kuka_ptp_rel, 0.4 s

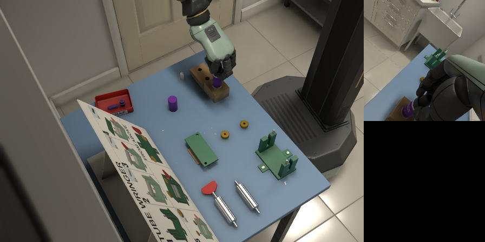R joints -5 20 86 38 -110 -89, 539 153 126, 0 -1 -100, -28 96 -1, 19, tips 19 35 148, 31 72 150, 8 74 150, -13 52 67. Torso joints 832. Base. Camera 900 868 1036, -17 -53 -83, -93 37 -4

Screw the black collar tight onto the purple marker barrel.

PTP_REL {A1 -1.51, A2 -5.13, A3 8.28, A4 -5.06, A5 10.09, A6 21.07}
GRIP(4.5)
SET_thumb({thumb_x 1.8, thumb_y 4.5, thumb_z -2.4})
SET_index({index_x 0.3, index_y -0.8, index_z -1.0})
SET_middle({middle_x -0.5, middle_y -1.5, middle_z -1.0})
SET_base({forward 0.0, left 0.0, turn_left -0.04})
